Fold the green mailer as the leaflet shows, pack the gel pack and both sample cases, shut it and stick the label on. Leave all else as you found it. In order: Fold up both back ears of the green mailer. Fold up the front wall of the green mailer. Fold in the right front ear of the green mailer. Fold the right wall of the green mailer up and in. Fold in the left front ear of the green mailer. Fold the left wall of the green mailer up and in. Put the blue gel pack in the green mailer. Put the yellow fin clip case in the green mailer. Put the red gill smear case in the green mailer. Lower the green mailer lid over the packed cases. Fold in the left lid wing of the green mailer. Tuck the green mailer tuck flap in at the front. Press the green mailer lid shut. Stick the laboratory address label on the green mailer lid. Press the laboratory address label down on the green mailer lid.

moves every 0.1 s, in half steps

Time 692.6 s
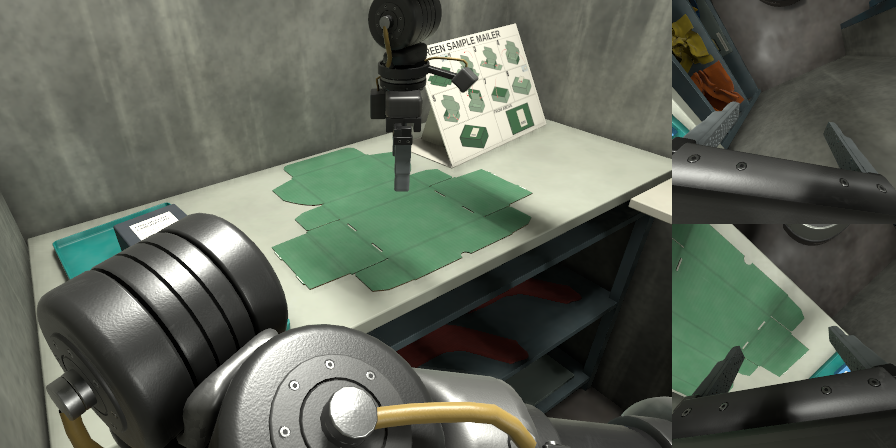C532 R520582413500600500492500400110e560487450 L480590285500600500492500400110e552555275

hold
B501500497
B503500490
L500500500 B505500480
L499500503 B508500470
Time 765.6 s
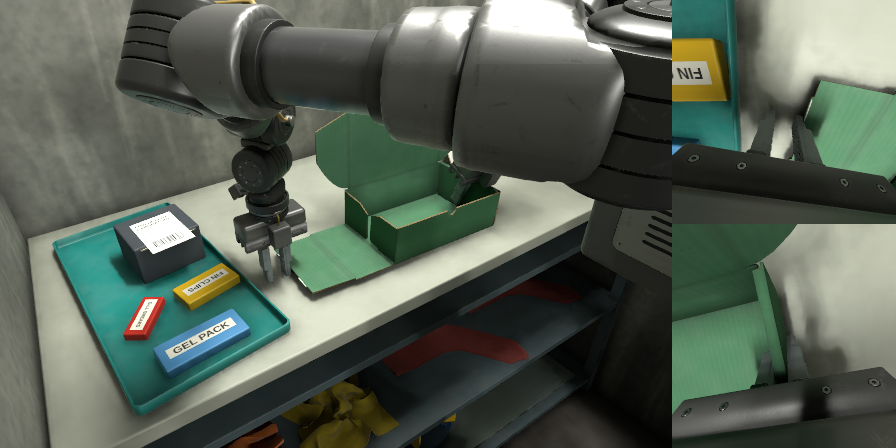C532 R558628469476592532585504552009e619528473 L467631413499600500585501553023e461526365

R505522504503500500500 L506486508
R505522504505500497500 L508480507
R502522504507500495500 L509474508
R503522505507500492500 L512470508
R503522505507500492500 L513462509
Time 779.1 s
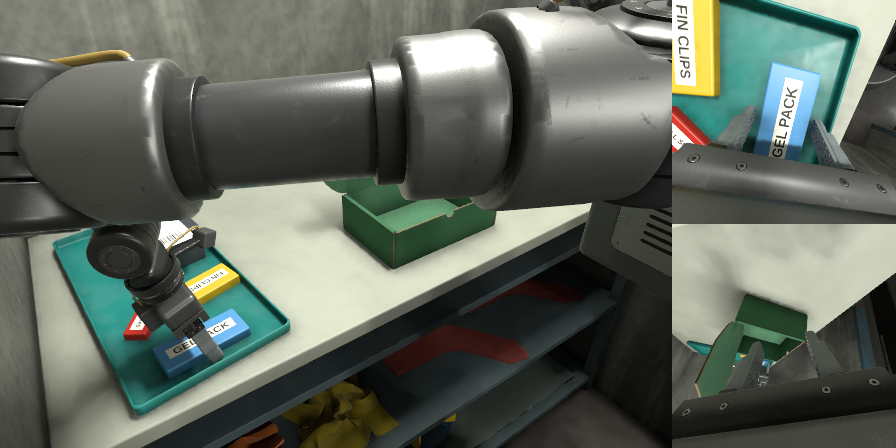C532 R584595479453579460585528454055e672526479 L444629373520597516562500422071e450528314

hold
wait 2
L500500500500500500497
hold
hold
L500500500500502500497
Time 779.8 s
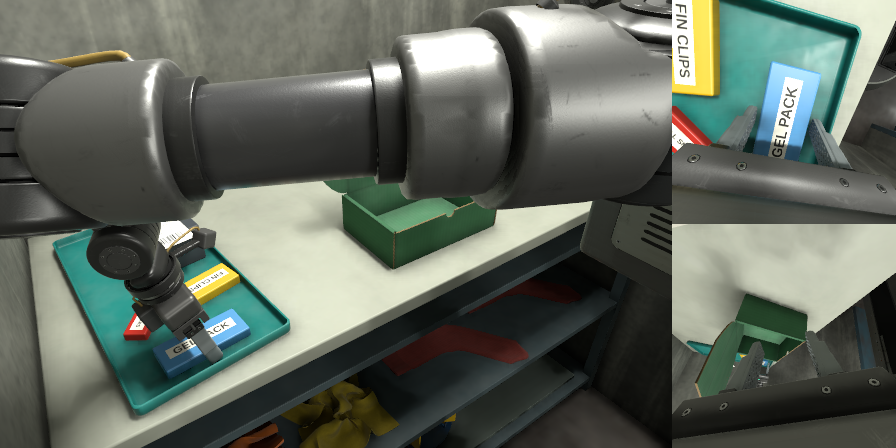C532 R584595479453579460585528454055e672525479 L444630373520597516562500422068e450528314

L500500500500500500497
L500500500500500500497
L502500501500500500497
L502500501500500500497
L500500500500500500497
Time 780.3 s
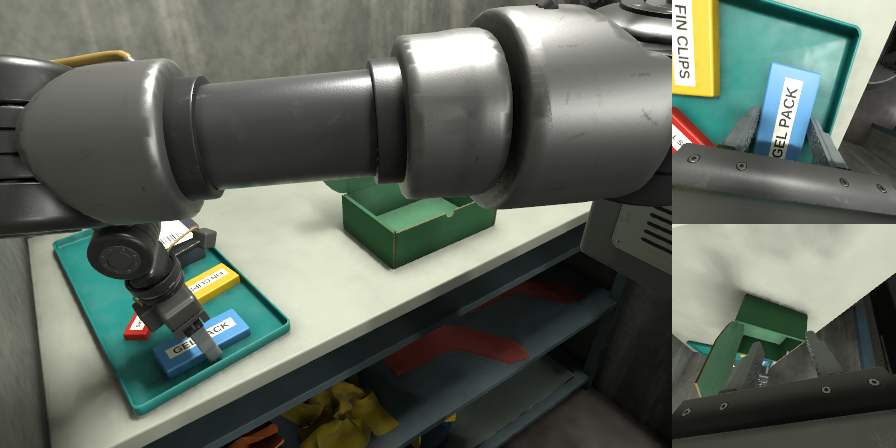C532 R584595479453579460585528454055e672525479 L444630373520597516562500422061e450528314

L500498500500500500497
L501498498500500500497
L501500498500500500497
L500500500500500500497
hold
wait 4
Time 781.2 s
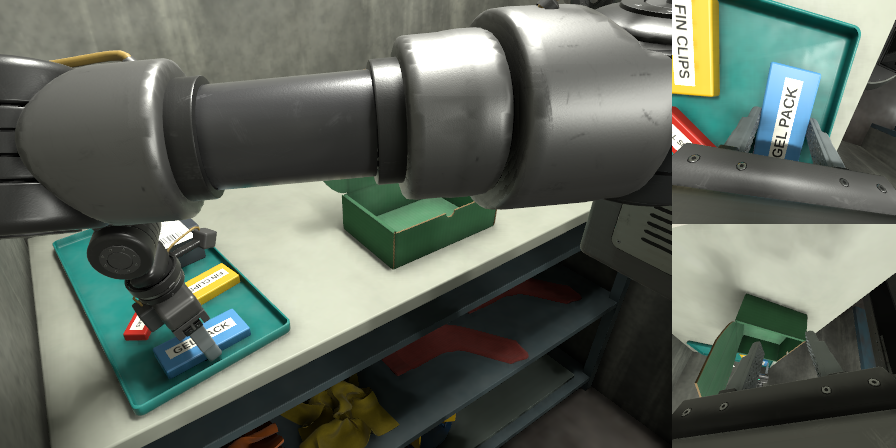C532 R584595479453579460585528454055e672525479 L444630373520597516562500422058e450528314

L500488500
L500454500
L502422501
L506406502500498500500
L518410513500494500500
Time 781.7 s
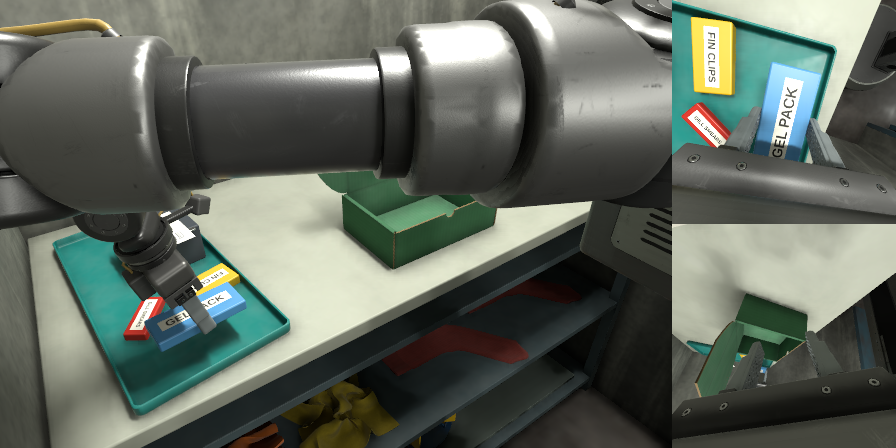C532 R584595479453579460585528454055e672525479 L445614374520597517563500422058e450523310

L541428533500484500500
L562450551498476499500
L578474565498468499500
L586490572500466500500e498492551
R502500501 L589498572500464500500e497492558
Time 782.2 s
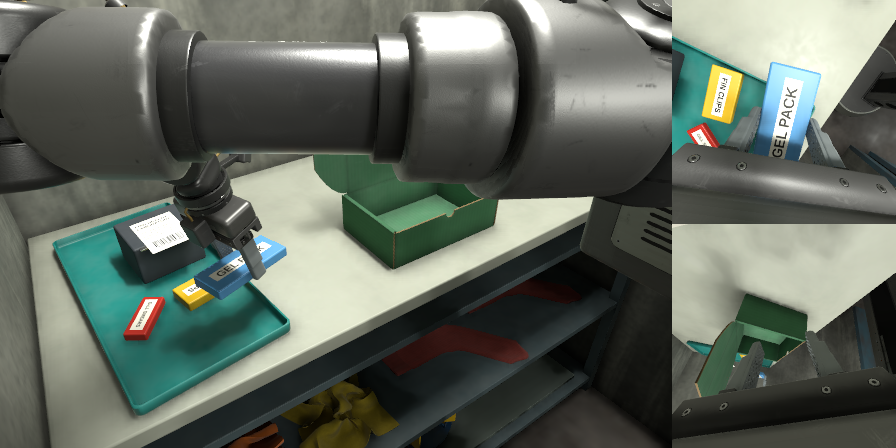C532 R584595479453579460585528454055e672525479 L462605389515597520580500440058e450519315

L588498569501464498500e500492567
L588498569501464498500
L589496572500464500500
L589498572500464500500
L587498571500464500500
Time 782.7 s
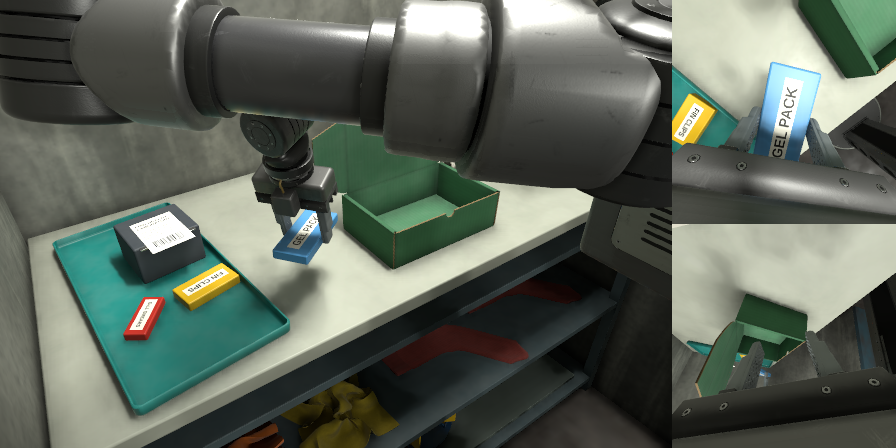C532 R584595479453579460585528454055e672525479 L485605407508597524595500468058e452518337

L587498571501464498500e533494614
L588498569501464498500e542488616
L588498569500464500500
L586496569500464500500
L587496571501464498500
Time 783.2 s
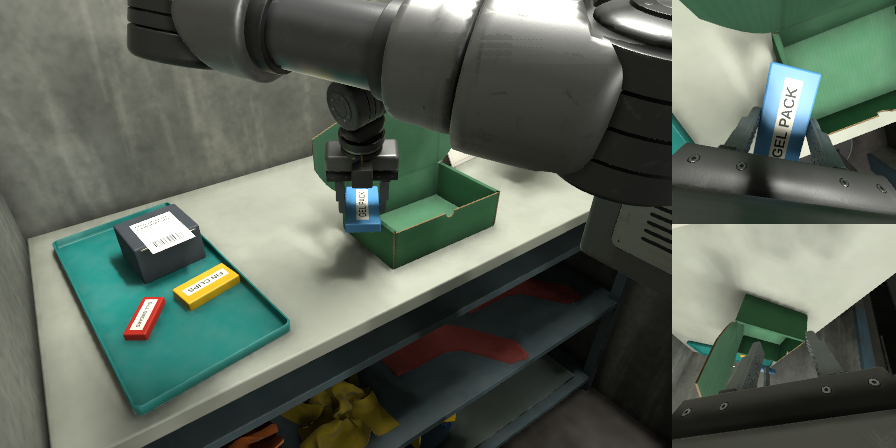C532 R584595479453579460585528454055e672525479 L507605426500597525600500500058e463516368

L586498569500466500500
L587498568500466500500
L587498568500464500500e594496596
L587496568502464501500e600496587
L587496568502464501500e610488580
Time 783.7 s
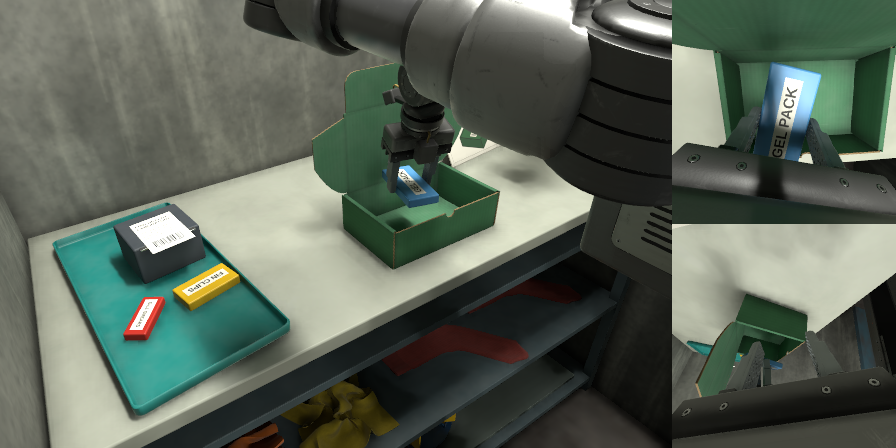C532 R584595479453579460585528454055e672525479 L530604444492597524595500531058e486516394

L588498569501464498500e620480573
L582506564500468500500
L561532548502476501500
L540564530500484500500
L515586513501492498500
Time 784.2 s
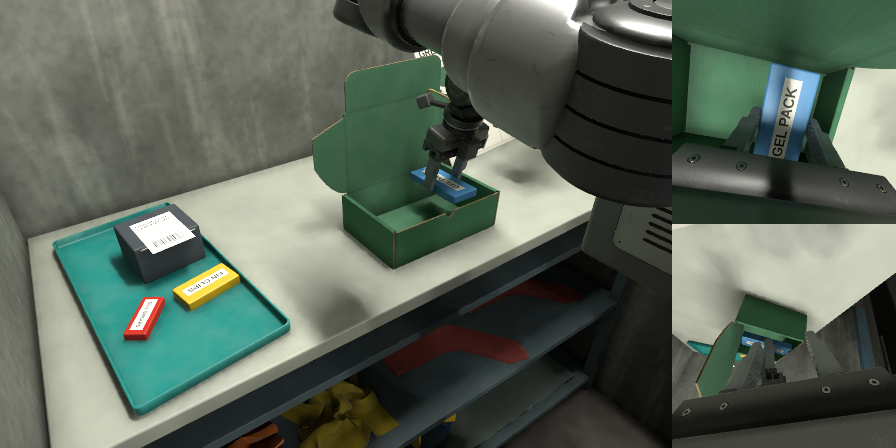C532 R584595479453579460585528454055e672525479 L546613457486597521585501552058e511519408

L502588504
L496572499
L498552499
L500536497
L500526497
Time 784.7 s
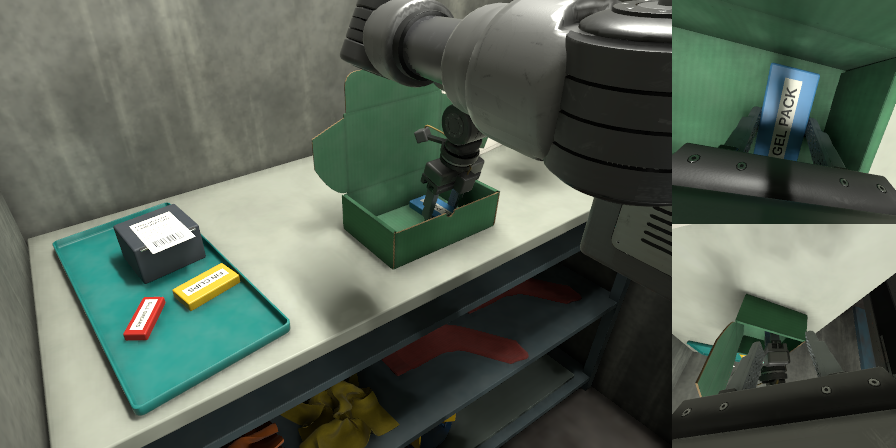C532 R584595479453579460585528454055e672525479 L546629457487597522585500552058e513532409

L500516497
hold
hold
hold
L498508499497500500510
L498508499497500500507
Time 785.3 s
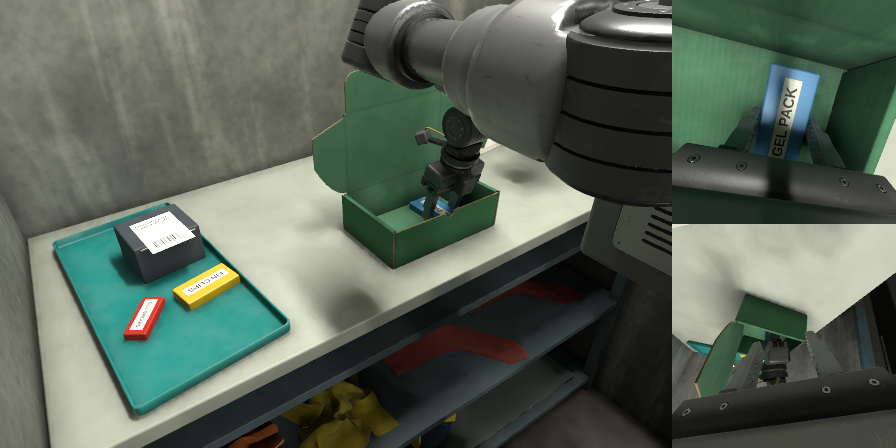C532 R584595479453579460585528454055e672526479 L546629457486597522585500552058e514533409

hold
L498508499500500500500
L500490500
L501452498
L500418500
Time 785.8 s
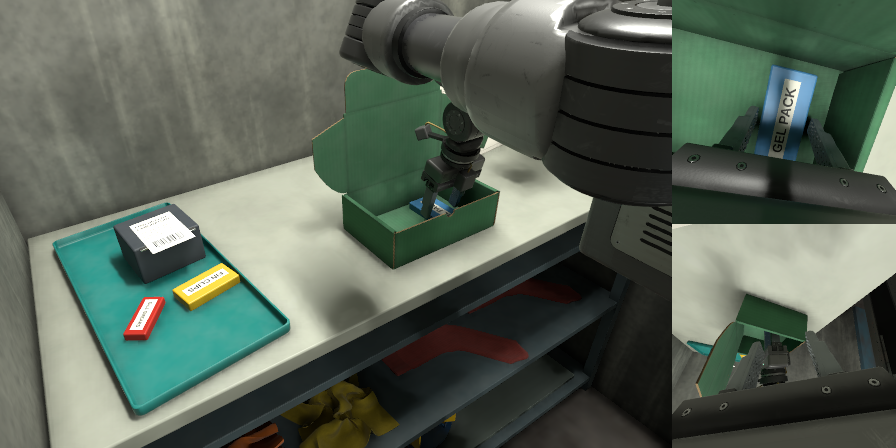C532 R584595479453579460585528454055e672525479 L546624457486596522585500552065e513531409

L498404499
L488410492500496500500
L464430477498488499500e468430482
L439452460498480499500e451440474
L417474446500474500500e440450466
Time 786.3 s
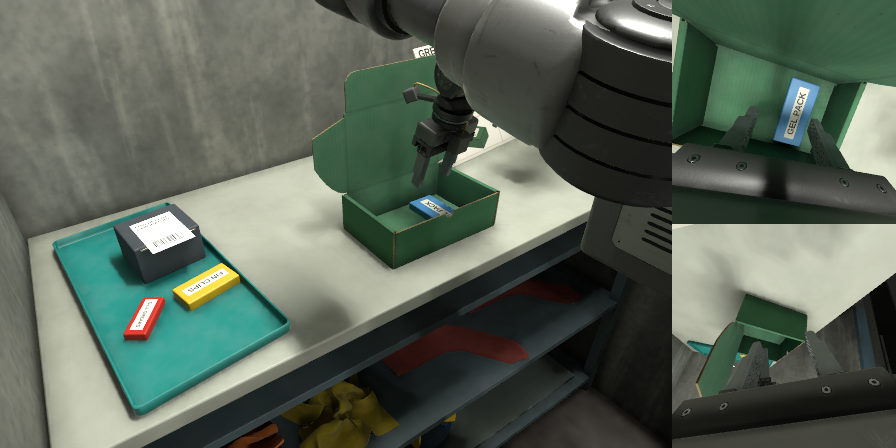C532 R584595479453579460585528454055e672525479 L538606452485597521580500560065e506514406

L407492440500472500500e435466462
L404498437499470502500e430480458
L404500437497468500500e429492454
L407500440498468499500e430494450
L407500440500470500500
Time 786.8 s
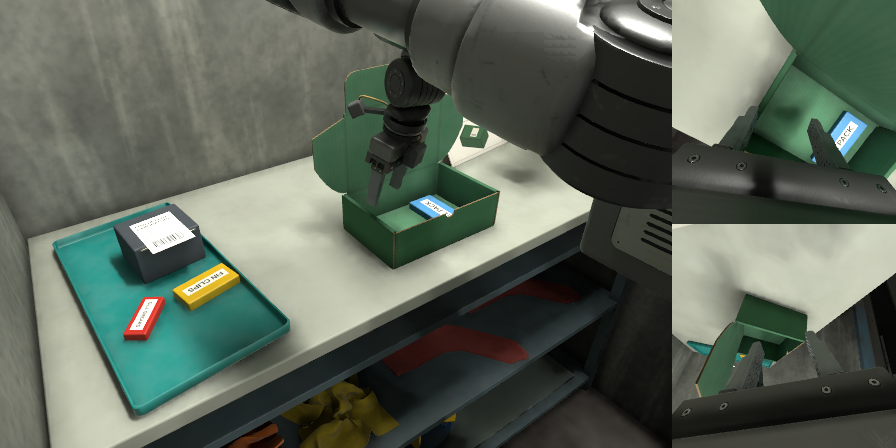C532 R584595479453579460585528454055e672525479 L513605436480597516560500580065e488509394

L406498437500470500500
L408500438500468500500
L404500443499464502500
L400500447499458502500
L401500456500450500500
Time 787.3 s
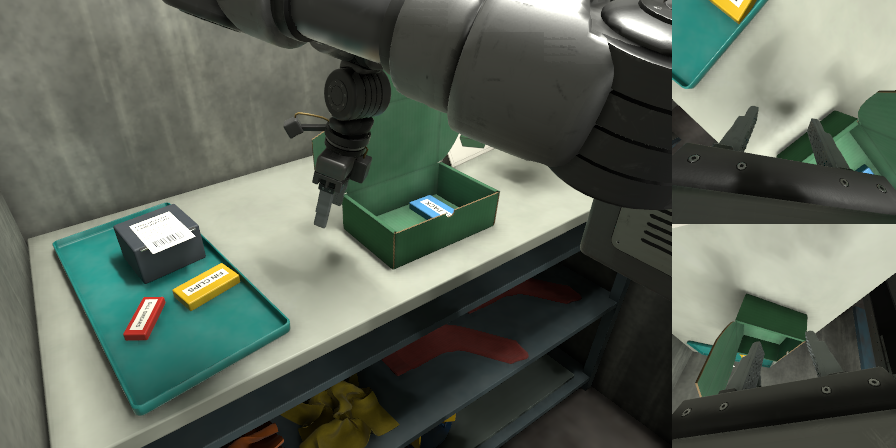C532 R584595479453579460585528454055e672525479 L488605420475597508531500595065e471509377

L401502464500444500500e466502454
L403504471500438500500e476502466
L405502475499436502500
L408502478499438502500
L409502479500438500500e492494485
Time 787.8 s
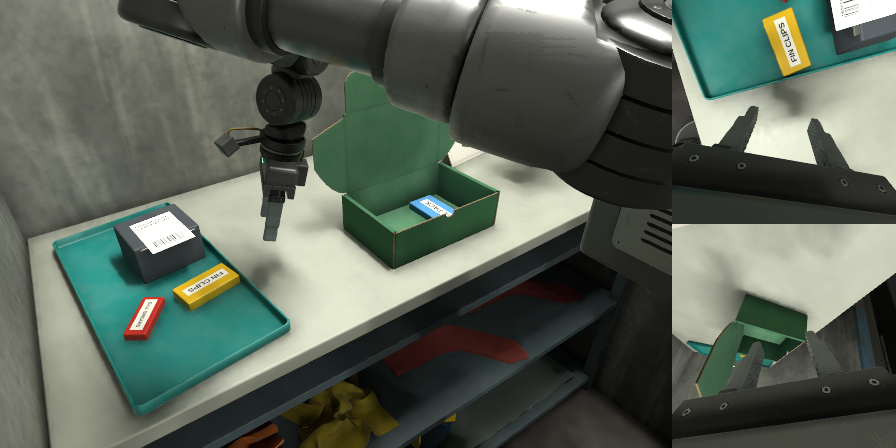C532 R584595479453579460585528454055e672525479 L463606413475597493475500597065e464511368

L409502479500438500500e497492492
L412506479500438500500
L418524479500442500500
L428544482500450503500
L450566488499466502500
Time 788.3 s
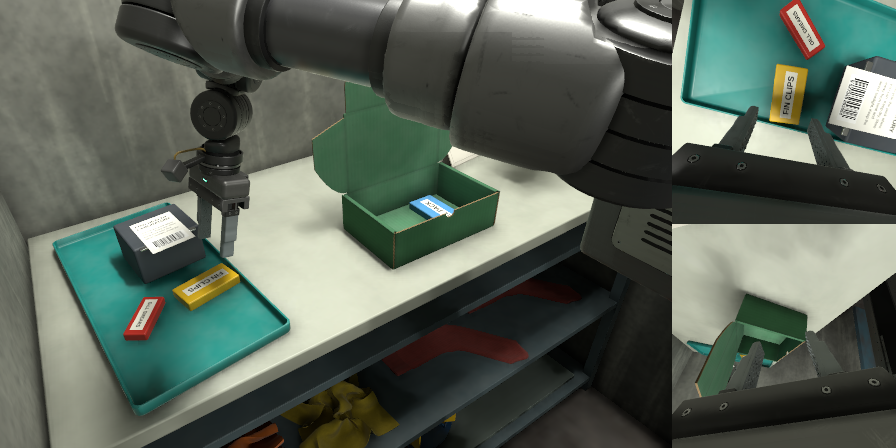C532 R584595479453579460585528454055e672525479 L442612408481597482431500573065e463515367

L476572495500484500500
L493544499502496501500
L500514500
hold
L503500500500500500500
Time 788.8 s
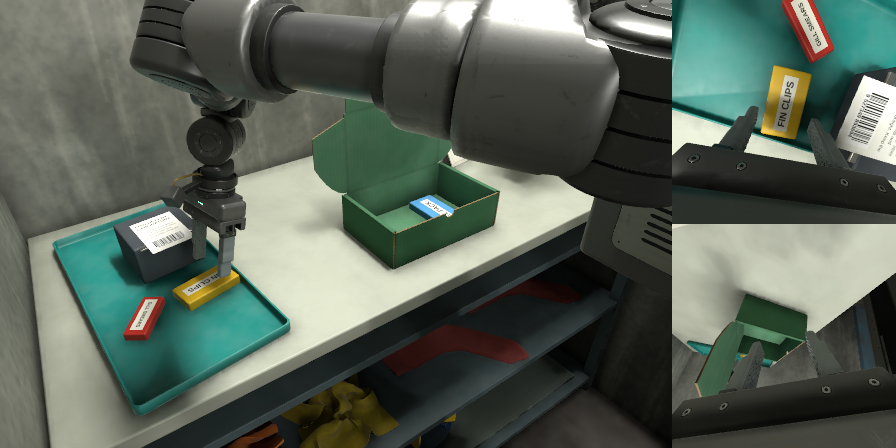C532 R584595479453579460585528454055e672525479 L441620407482597482428500570065e464523369

L500500500
L500500500500500500503
L500508500
L500518500
L500528500
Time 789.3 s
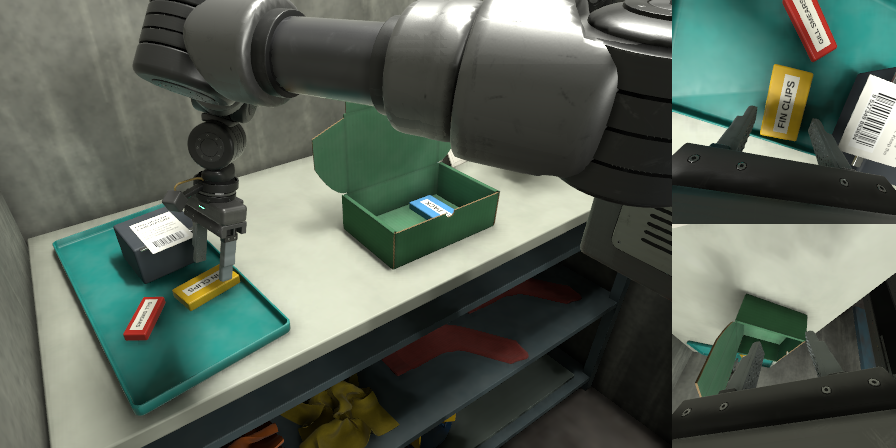C532 R584595479453579460585528454055e672525479 L441623407482597482428500570068e464524369

L500530500
L500532500
L500528500
L500520497
hold
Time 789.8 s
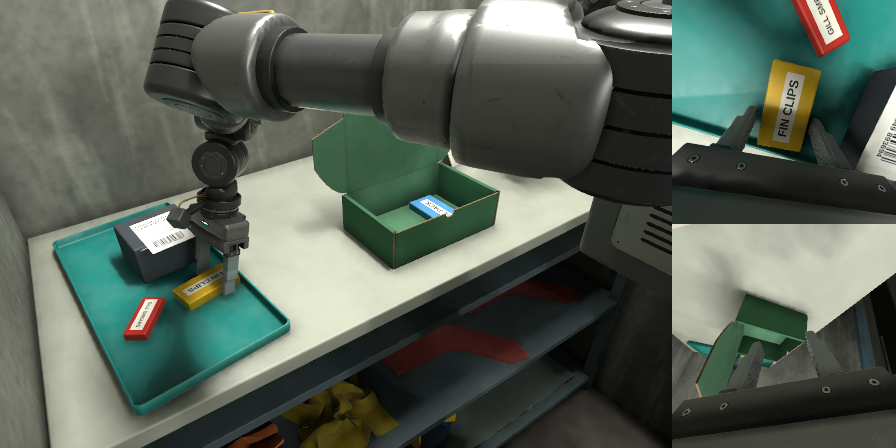C532 R584595479453579460585528454055e672525479 L440629407482597481428500570068e465529371

L500502500
hold
hold
L500500500500500500497
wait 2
L500498500500500500497
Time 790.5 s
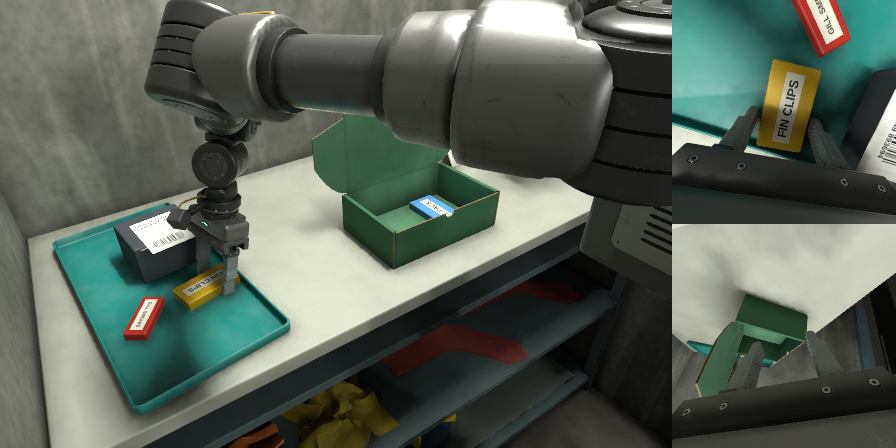C532 R584595479453579460585528454055e672525479 L440630407482597482428500570065e465529371

hold
L500500500500500500497
hold
L500500500500500500497
hold
